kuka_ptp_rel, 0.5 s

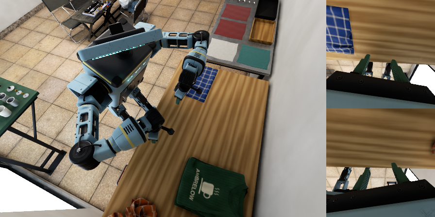R joints 125 50 -94 118 102 -94 43, 414 -220 1010, -8 -4 -100, 43 -90 0, 61. L joints 120 24 -89 106 105 -93 82, 413 60 1016, -14 0 -99, 0 -100 0, 59. Torso joints 434. Base. Camera 666 -443 1852, -31 40 -86, 84 54 -5

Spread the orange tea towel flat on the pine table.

R: PTP_REL {A1 0.00, A2 -0.14, A3 -0.01, A4 -0.08, A5 0.01, A6 -0.02, A7 0.06}
L: PTP_REL {A1 -0.03, A2 0.11, A3 0.00, A4 0.02, A5 -0.01, A6 0.01, A7 -0.09}
SET_base({forward 17.6, left -80.6, turn_left -2.84})
